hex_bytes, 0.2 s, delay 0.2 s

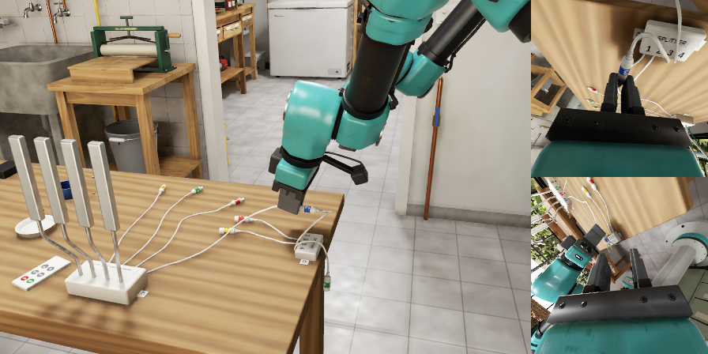R 140 326 888, -49 70 -52, 56 71 43, 32. L 29 394 761, -18 95 25, -40 16 -90, 10. Camera 1300, -2 41 91, 100 4 0

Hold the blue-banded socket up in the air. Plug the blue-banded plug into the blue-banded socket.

8007FF800800800800A8A8777D08DA79E7C67E2FF0
